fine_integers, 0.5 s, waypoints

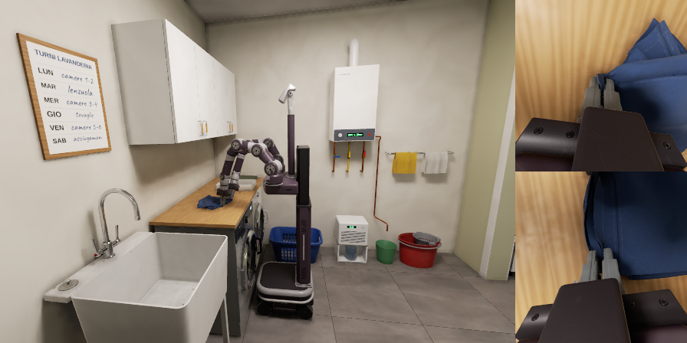R 445 -47 899, 12 53 -84, 99 -7 10, 10. L 468 96 895, 12 6 -99, 99 -7 12, 8. Base. Camera -83 1735 1484, 16 -97 -19, -99 -15 -3
44474,-4684,89943,-19838,-18986,-6737,965,46799,9635,89543,22633,21136,1994,823,0,0,0

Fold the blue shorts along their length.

41850,-4497,91183,-19869,-18994,-6620,541,44174,9814,90704,22748,21220,1818,712,-5,3,0
